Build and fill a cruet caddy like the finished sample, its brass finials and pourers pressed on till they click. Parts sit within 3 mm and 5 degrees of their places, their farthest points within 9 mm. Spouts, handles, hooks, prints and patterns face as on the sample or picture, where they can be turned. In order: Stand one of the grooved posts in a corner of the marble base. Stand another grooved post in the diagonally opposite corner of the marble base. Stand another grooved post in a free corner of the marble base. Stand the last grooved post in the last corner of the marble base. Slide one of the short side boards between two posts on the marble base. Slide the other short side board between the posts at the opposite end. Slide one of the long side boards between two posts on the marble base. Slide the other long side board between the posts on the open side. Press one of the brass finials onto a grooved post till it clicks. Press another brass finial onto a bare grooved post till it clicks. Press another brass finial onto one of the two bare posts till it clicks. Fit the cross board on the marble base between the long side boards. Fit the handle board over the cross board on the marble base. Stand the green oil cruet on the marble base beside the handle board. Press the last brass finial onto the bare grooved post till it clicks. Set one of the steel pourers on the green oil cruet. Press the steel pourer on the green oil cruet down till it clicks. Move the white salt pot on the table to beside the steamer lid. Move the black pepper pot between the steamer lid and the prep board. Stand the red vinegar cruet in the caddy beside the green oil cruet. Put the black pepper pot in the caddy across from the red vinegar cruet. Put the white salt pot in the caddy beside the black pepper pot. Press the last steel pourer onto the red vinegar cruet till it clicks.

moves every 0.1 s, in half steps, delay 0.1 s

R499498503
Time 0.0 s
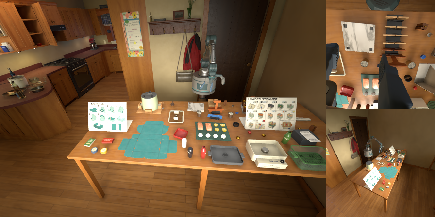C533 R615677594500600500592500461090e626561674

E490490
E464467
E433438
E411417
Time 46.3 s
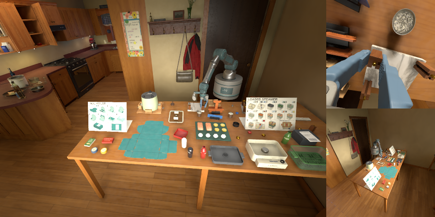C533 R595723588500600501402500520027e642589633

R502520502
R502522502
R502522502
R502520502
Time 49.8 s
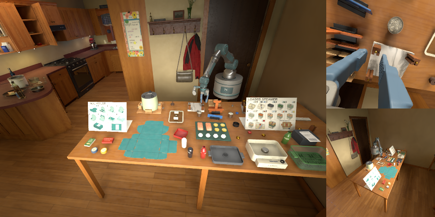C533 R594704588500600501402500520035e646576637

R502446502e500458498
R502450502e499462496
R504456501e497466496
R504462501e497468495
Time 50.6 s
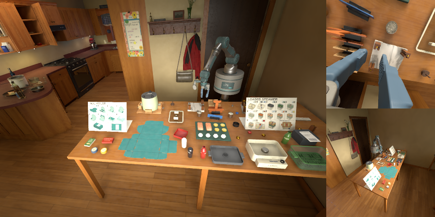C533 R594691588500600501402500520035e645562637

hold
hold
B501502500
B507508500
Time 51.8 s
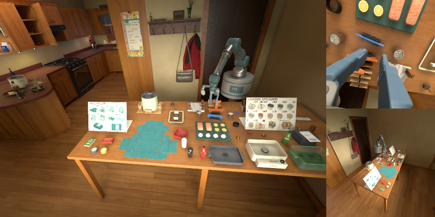C533 R610691554500600501402499520035e660562606

B530533500
B522525500
B513515500
hold
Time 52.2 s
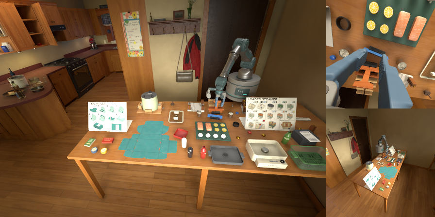C533 R618691538500600502402499520035e668562589

hold
hold
hold
hold
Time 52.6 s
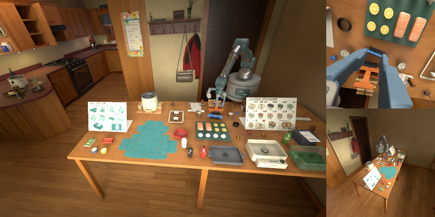C533 R618691538500600501402500520035e669562587

hold
hold
R513484493
R525472485500498500500
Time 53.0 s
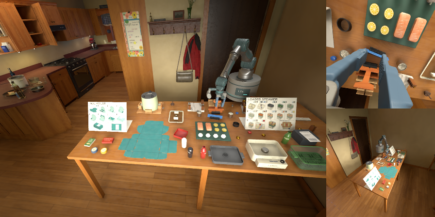C533 R618691538500600501402500520035e669562587

R545470470500490500500
R560478461500476500500
R569484453500458500500
R574486448500444500500
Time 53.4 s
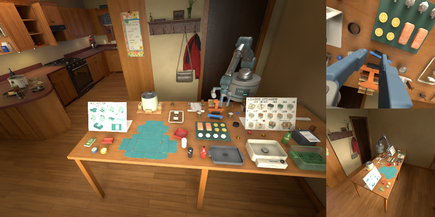C533 R629686530499600501400499503035e677558584

R586488441500438498500
R599490435500436498500
R609492433500440498500
R614492438498446499500
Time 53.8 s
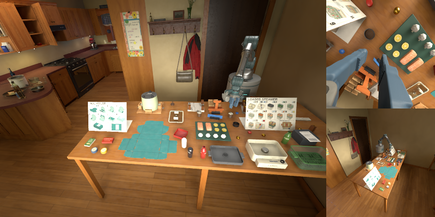C533 R649684516499600502409500459035e687557577

R620492446498452499500
R620494455498454499500
R607494464499450497500
R594496473500444497500
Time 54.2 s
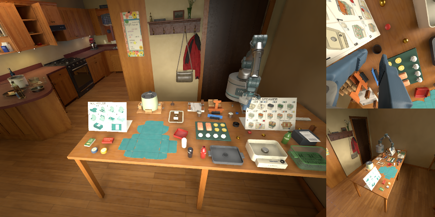C533 R670683507499600501426500433035e697555573

R589496478500438497500
R590496481499436498503
R600496482499436498500
R608498484499436498500
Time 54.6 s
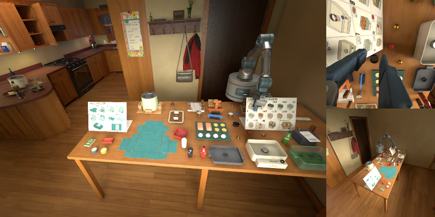C533 R689683502499600501463500407038e707554571

R618498486499434498500
R621498485500434498500
R625498485500436500500
R625498485500436500500
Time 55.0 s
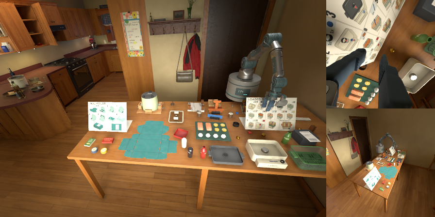C533 R714683498499600501510501400038e720553569

R624496485500436498500
R623496485501436498500
R625498487501436498500
R624498487499436497500
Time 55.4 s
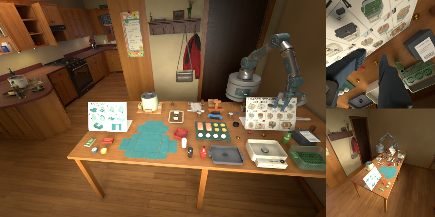C533 R744683495499600501559502419038e737556566

R624498487500436497500
R623498486500436497500
R623496485500436497500
R623496486499436498500
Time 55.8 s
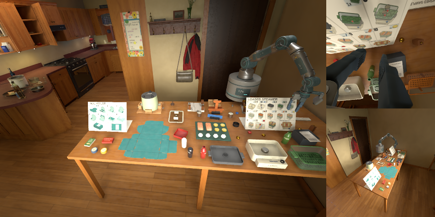C533 R767683491499600501587501450038e747560565

R622496488499434498500
R619498489499434498500
R606502488500436498500
R589504489500436498500
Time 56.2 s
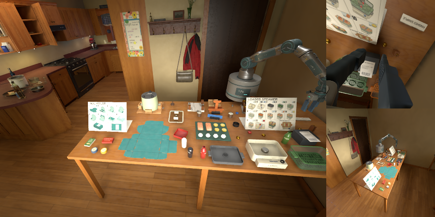C533 R795684488499600500600501502038e763570564

R572508491500436498500
R565512495498442498500
R570532493498464500500
R577554492
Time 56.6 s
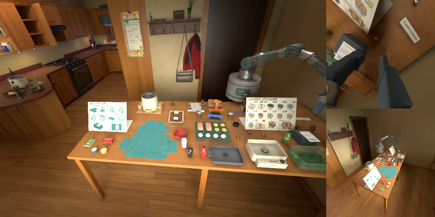C533 R811687486500600500592500540038e772580562

R557582494500498500500
R527596499
R505594502
R499580502
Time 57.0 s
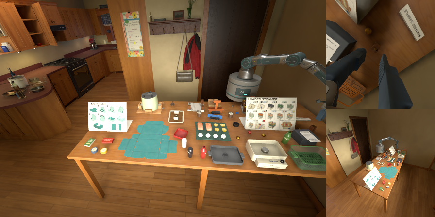C533 R819706485499600501591501541038e778597558

R498556504
R498534504
R498512504
hold
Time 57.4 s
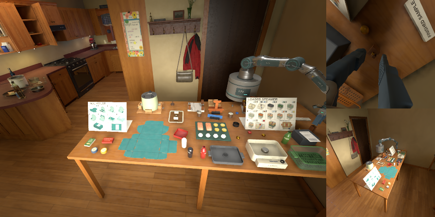C533 R819716485499600500591500541038e778603557

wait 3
R497498503
R496496505
R496496505
hold
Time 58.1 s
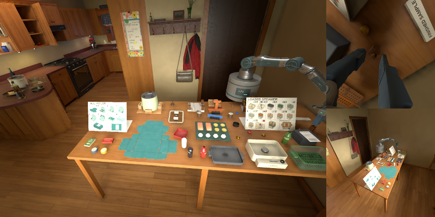C533 R818715485500600500591500541038e778603557

hold
R497496501500508500500
R497496501500518500500
R496498498500528500500
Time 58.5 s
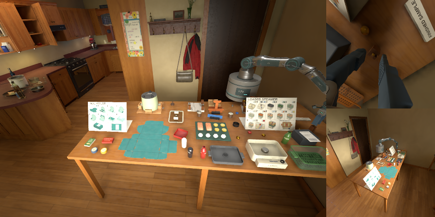C533 R818715485500600500592500539038e778603557

R496498499498536499500
R495500496499542497500
R495502497500542498500
R494518497500532500500
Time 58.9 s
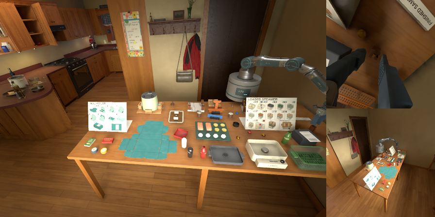C533 R818716484500600500599500511038e777604557

R498530498498520500500
R498540502
R498540502500502500496
R494532504
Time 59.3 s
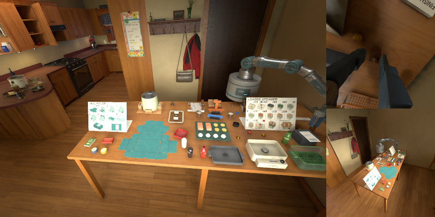C533 R817723483500600500600500498038e777612556

R492520502500500500462
R494508502
R496502504
hold
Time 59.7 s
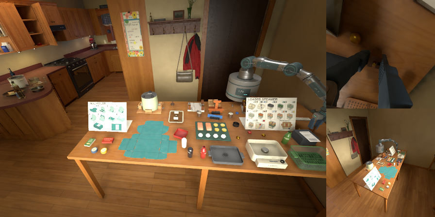C533 R817727483500600500600500498027e777614555

hold
hold
R496482504
R496458504
R496422504
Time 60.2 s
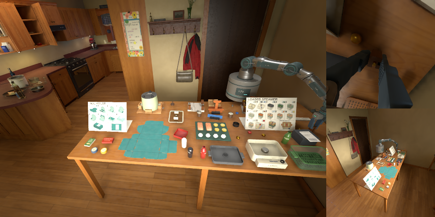C533 R816725483500600500600500498027e777613555

R492400506
R476384509
R456384513
R430396515
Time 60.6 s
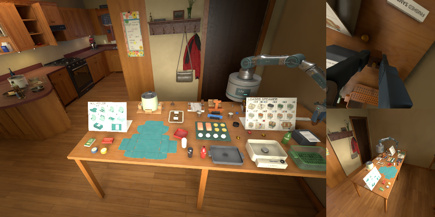C533 R813705484500600499600500498027e775596557

R406416520
R386442524502502500500
R379464526500504500500
R375484527
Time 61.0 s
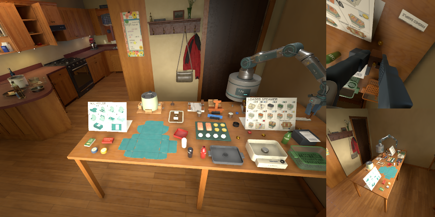C533 R790689488501600499600499497027e761570562

R373492528500502502500
R371496527502502502500
R371494527
R373494527500502502500
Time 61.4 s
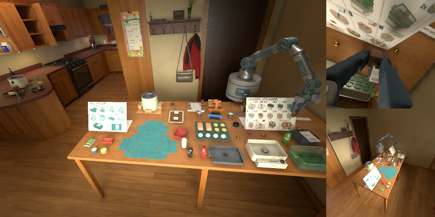C533 R767689492501600500600499496027e750563564

R373494528500504502500
R373494526
R371494527
R372496528500502502500
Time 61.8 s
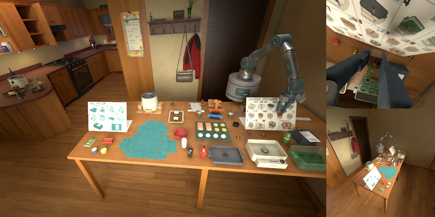C533 R740688497501600500600499494027e736557566

R373496526
R374494527500502502500
R372494527
R372494529500504500500
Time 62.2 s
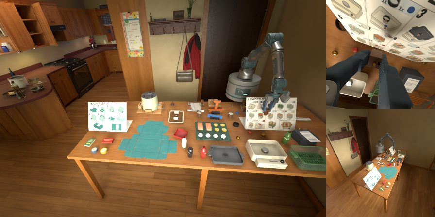C533 R713687503501600500600499493027e722554568

R374496532
R377494538500502502500
R378494545500502502500
R383496555500504502500
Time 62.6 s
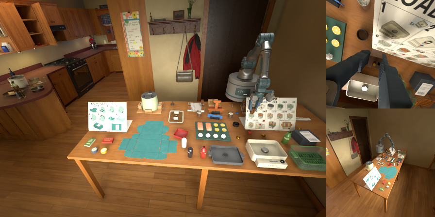C533 R687687509501600500600499491027e708553572

R385496561
R390496568500502502500
R394496576
R401498584500502502500
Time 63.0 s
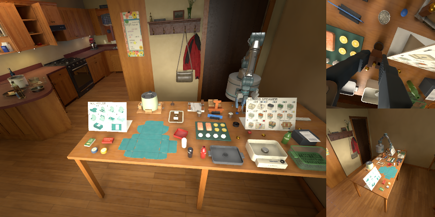C533 R663687522501600499599499489027e695551578

R405498589502504502500
R412498593
R415496595
R418498599500502502500
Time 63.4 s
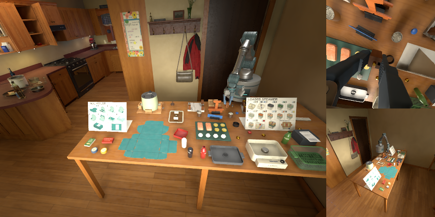C533 R643687541501600500599499487027e683549588

R418498601
R421498599502504502500
R421496598
R419496599
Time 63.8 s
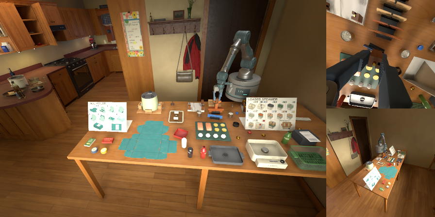C533 R623687564501600499599499485027e671548602

R418498599500502502500
R420498599
R418498600502502502500
R419496600502502502500
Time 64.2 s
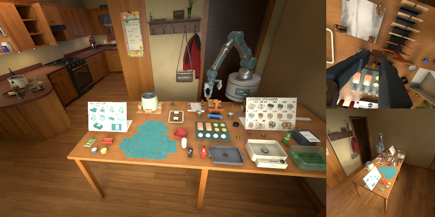C533 R608687582501600499599499484027e664550610

R419498598502504502500
R419498599
R420500599
R420506598500504502500
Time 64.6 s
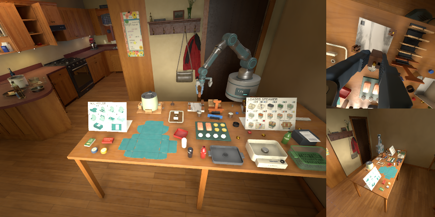C533 R590687603501600500598499482027e656554621

R424518595
R431538584
R442556569
R465580542
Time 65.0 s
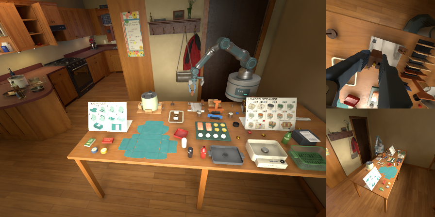C533 R574693622501600499598499481027e646563632

R485596519
R499596504
R502582500
R504556499
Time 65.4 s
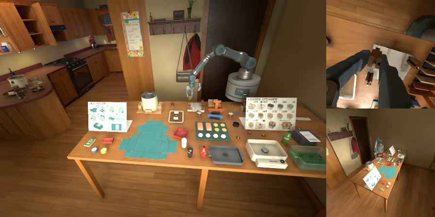C533 R571712626501600500598499481027e637577634

R504534499
R502512500
hold
hold
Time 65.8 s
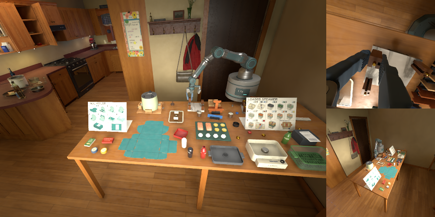C533 R571719626500600500598500481027e635584634

hold
hold
hold
R506498499
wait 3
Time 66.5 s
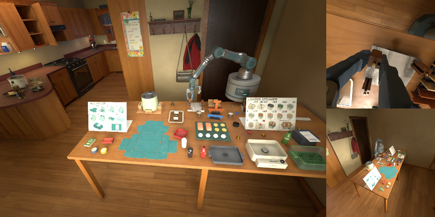C533 R571719626500600500598500481027e635584634

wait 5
R502498502498500498500
R502502500495500497500
R502506500493500497500
R502508502
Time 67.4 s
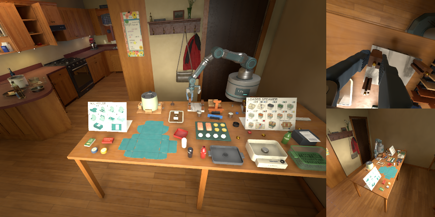C533 R571720625502600498598498481027e634584634

R504506501
R504506499500500500500
R502506500
R504510501
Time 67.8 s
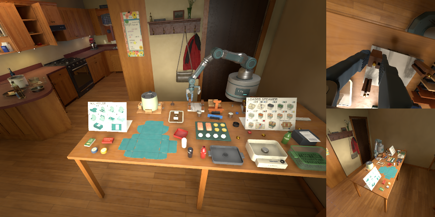C533 R571722625502600497598498481027e634586635

R504514501
R504514499
R504514499
R504516499
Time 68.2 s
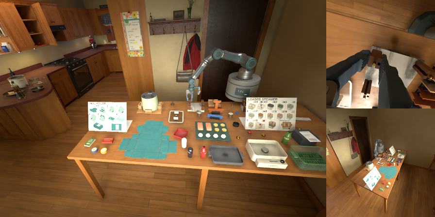C533 R571723626502600497598498481027e633587635

R506518499
R506520501
R506520501
hold
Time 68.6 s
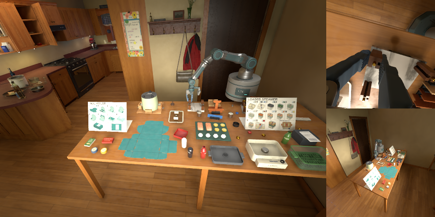C533 R571725626501600497598498481027e633589635

R502498502
R504496499
hold
hold
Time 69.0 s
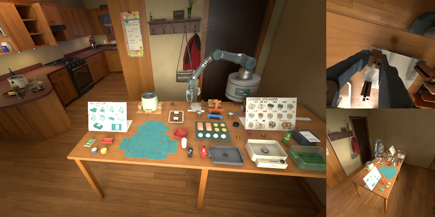C533 R571725625502600497598497481027e633589635

hold
hold
R506498501498500500510
R506498501498500500508
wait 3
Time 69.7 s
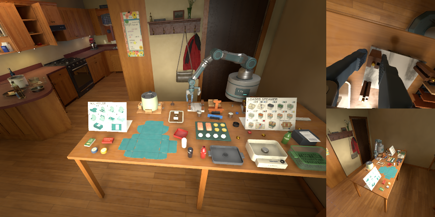C533 R571725625502600496598498481035e633588635

hold
R504478499
R506458499
R514442499500500500500
